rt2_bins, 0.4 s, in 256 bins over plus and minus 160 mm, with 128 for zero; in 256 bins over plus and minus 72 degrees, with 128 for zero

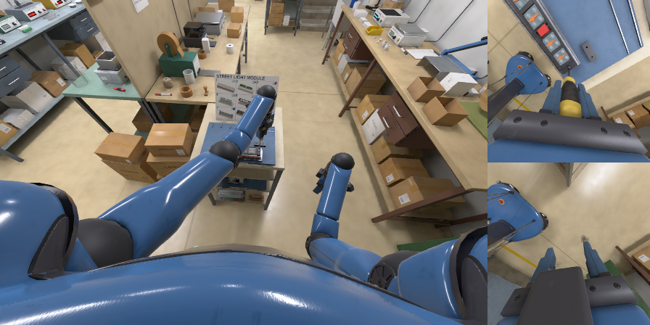R 466 -337 98, 0 0 -100, 83 -56 0, 56. L 675 -30 221, 1 0 -100, 71 -71 1, 30. Base. Camera 99 7 845, 53 5 -84, 9 -100 0

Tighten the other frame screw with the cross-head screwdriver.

0 128 128 128 128 128 128 102 129 127 132 128 128 193 253 128 128 128
